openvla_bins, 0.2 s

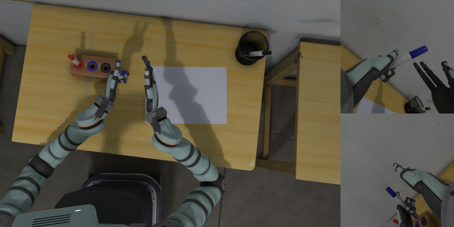R -117 -99 1115, -87 -47 -15, 44 -88 21, 28, tips 57 77 69, 22 114 88, 4 120 94. L -107 -119 1187, 95 -30 -5, 28 94 -17, 0, tips 53 -81 66, 19 -35 50, 4 -38 47. Base. Camera 1398, 0 -9 -100

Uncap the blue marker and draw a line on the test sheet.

128 128 128 128 128 128 80 133 125 128 128 127 128 128 131 125 128 128 128 128 128 128 0 128 128 128 128 128 128 128 128 128 128 128 128
